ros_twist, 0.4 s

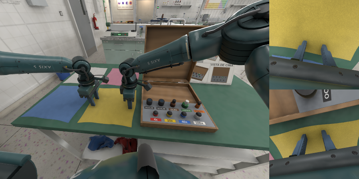R 432 61 813, 0 0 -100, -100 -2 0, 41. L 432 260 813, 0 1 -100, -100 0 0, 41. Base. Head 6 40. Camera 114 8 1181, 76 8 -64, 10 -100 0

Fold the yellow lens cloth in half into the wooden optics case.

right_twist: {linear: {x: 0.000, y: 0.000, z: -0.002}, angular: {x: 0.00, y: 0.00, z: 0.00}}
right_gripper: {position: 0.039}
left_twist: {linear: {x: 0.000, y: -0.001, z: -0.004}, angular: {x: 0.00, y: 0.00, z: 0.00}}
left_gripper: {position: 0.038}
cmd_vel: {linear: {x: 0.000, y: 0.000}, angular: {z: 0.000}}
head: {pan: 0.00, tilt: 0.00}
